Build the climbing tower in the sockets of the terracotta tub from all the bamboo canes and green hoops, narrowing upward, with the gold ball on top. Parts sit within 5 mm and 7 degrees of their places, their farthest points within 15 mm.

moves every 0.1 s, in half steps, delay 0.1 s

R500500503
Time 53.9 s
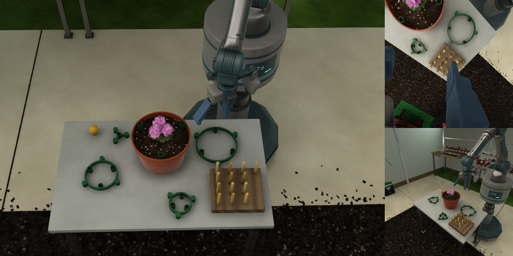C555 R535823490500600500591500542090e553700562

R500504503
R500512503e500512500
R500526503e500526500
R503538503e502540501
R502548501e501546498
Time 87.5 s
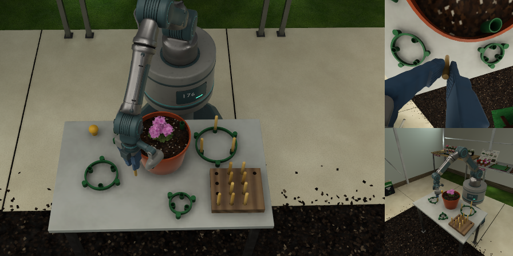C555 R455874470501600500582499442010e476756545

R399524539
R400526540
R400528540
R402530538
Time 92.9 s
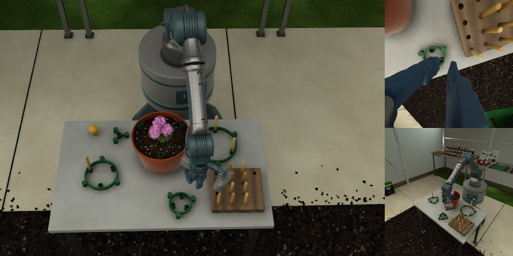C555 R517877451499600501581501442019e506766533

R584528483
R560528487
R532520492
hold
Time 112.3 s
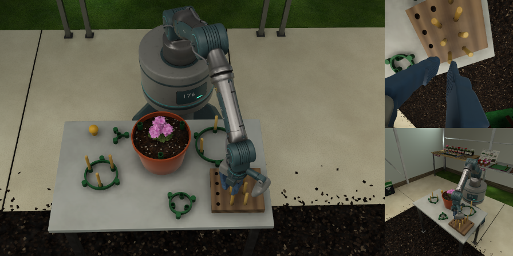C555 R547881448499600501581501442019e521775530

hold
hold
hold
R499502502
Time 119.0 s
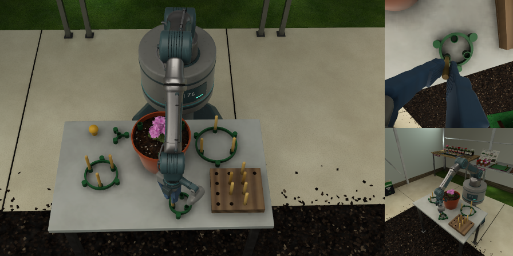C555 R492896448500600501581500442010e494777525

hold
hold
R502496504
R504490501
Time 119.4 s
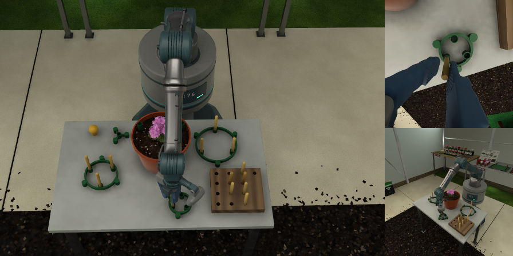C555 R492897448500600501581501442019e494777525

R506478499
R504454498
R506430499
R523418506
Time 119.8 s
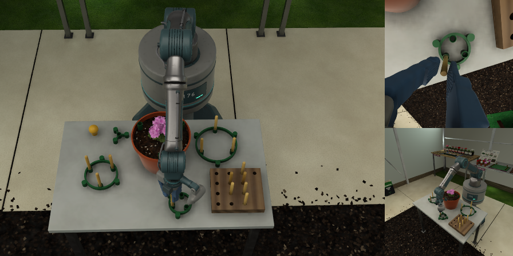C555 R493892447500600501581501442019e494775526

R550420512
R581444517
R603470519
R615490524
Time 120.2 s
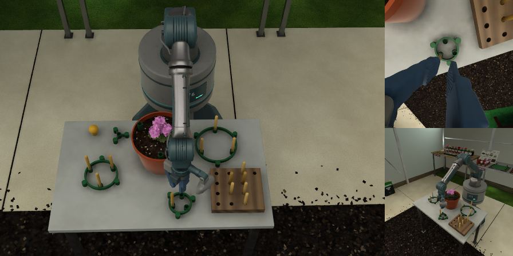C555 R502876449500600500581500442019e499766532

R616496525
R616500525
R615506524
R610514523
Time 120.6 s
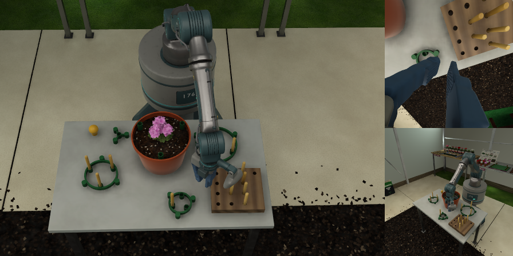C555 R525875454499600500581501442019e510764535

R602524521
R577536516
R548540511
R521530506
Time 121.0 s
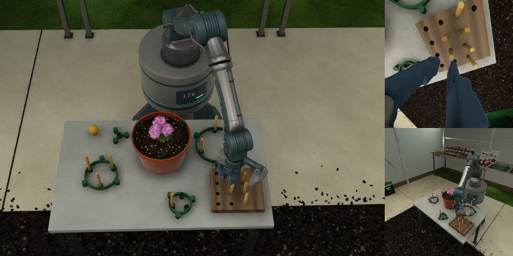C555 R546879458499600500581501442019e520767535

hold
hold
hold
R500524503498500499500
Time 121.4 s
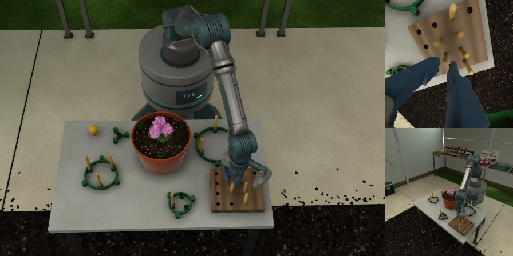C555 R548883458500600501581501442019e522769535

R500546503
R500558503
R499550502
R497536503
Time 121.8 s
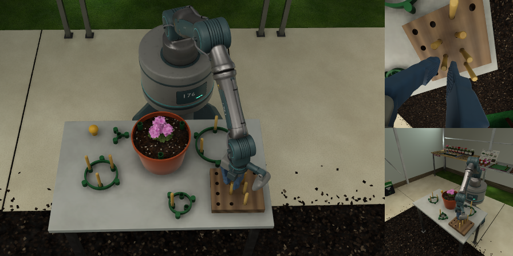C555 R549890458500600500581500442019e523772532

R495522506
R496510505
hold
hold
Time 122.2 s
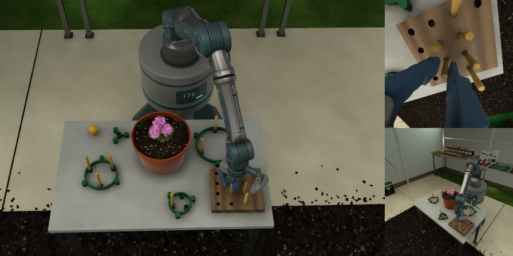C555 R548896459500600500581500442019e523774531

R499500502500500500481
hold
hold
hold
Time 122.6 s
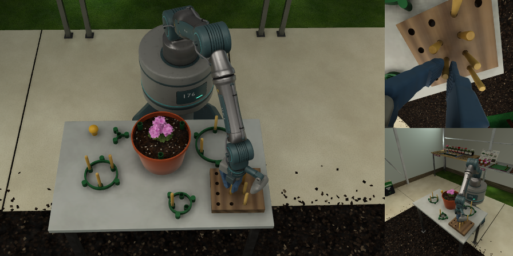C555 R548896459500600500581500442011e523774531

R502496501
R500478503
R499456502
R490432502
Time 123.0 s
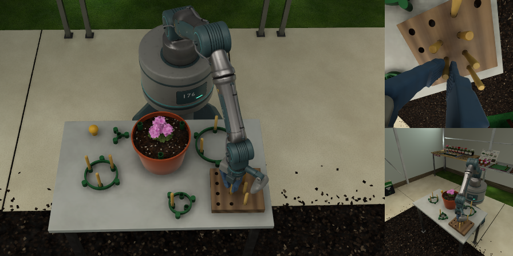C555 R548894459500600500581500442010e523773531

R476422501
R445436501
R415462500
R396486501
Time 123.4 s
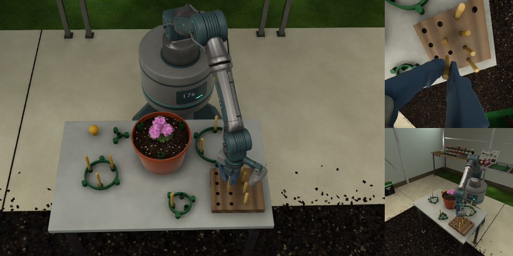C555 R543880459500600500581500442010e519765536

R393498501
R395508502
R396514501
R401526502
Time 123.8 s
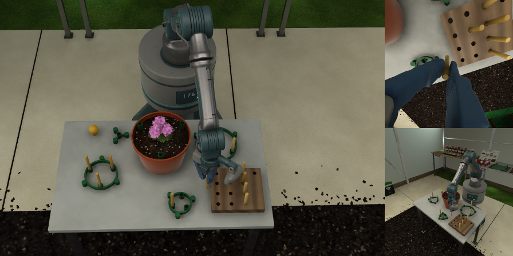C555 R522879458501600500581499442010e508762537

R411536502
R433542502
R458540504
R482526503
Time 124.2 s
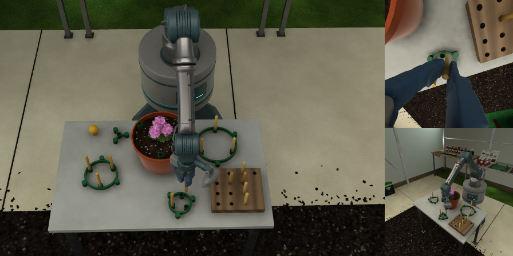C555 R503885458501600500581499442010e499764534

hold
R500500500
hold
hold
hold
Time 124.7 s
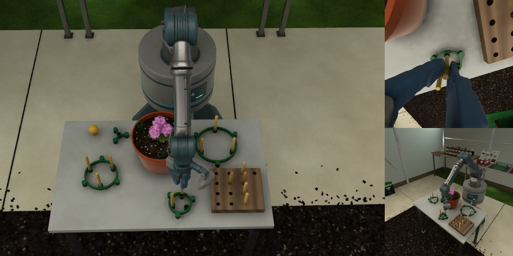C555 R501888458500600500581500442010e498765533

R500508503
R500516503
R500526503
R500530503
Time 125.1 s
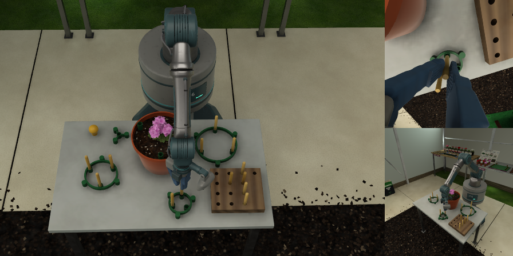C555 R501890458500600500581500442010e498766532

R500530503
R500524503
R500524503
R500526503
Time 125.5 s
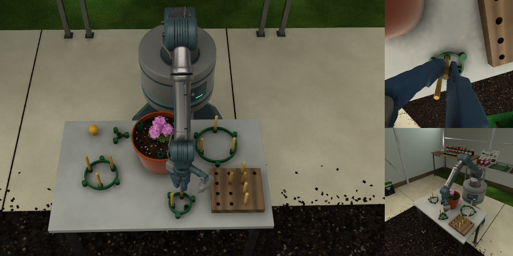C555 R501895458500600500581500442010e498769530

hold
hold
R500506503
R500502503500500500510
R500500503500500500509
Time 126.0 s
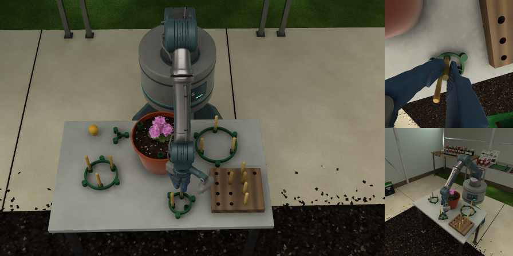C555 R501896458500600500581500442010e498770530

hold
hold
R503498503
R504490501
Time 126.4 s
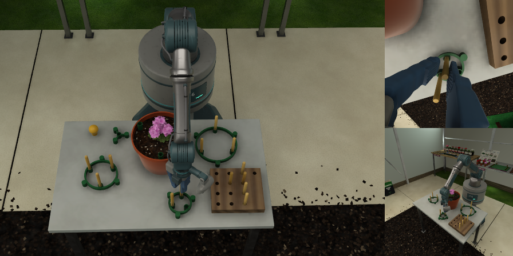C555 R501896458500600500581500442019e498769530

R506480499
R504458498
R506438499
R517420498500494500500
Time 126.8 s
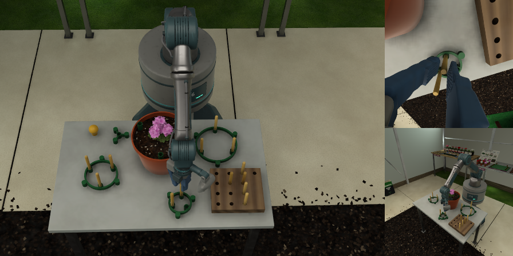C555 R501890458500600500581500442019e498767531

R537420496500486500500
R566442492500476500500
R593466488500472500500
R605488485502470501500
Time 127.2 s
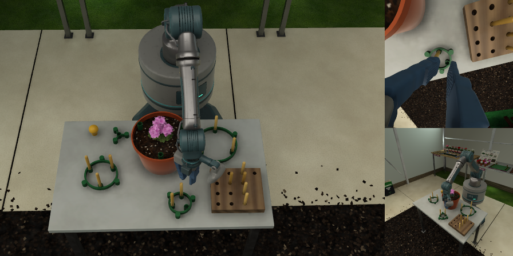C555 R511876457500600500587500452019e502761537

R608494485500470500500
R607498486500470500500
R607500486498470499500
R607504486498470499500
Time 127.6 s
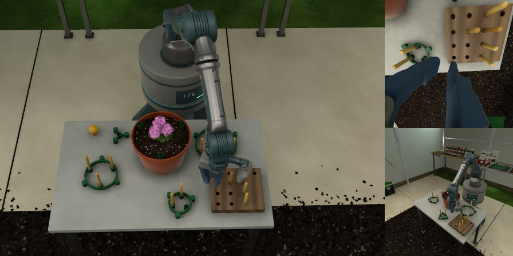C555 R532875453499600500596501471019e512765535

R605508485498470499500
R599516486501470498500
R591526487501472498500
R569534492498476499500
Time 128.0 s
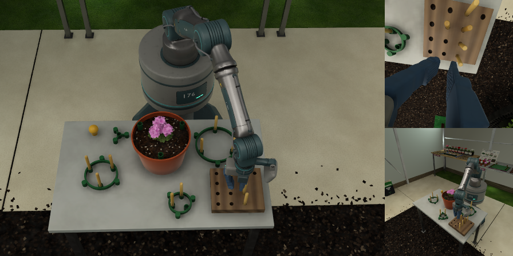C555 R553877450499600501600501492019e523773532

R544536497498482499500
R518526500
R506512499
hold
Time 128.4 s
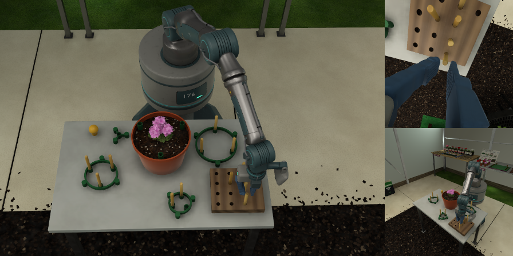C555 R562883449499600500600501503019e529780529

hold
R497524503500498500500
R497546503
R499558504500498500500
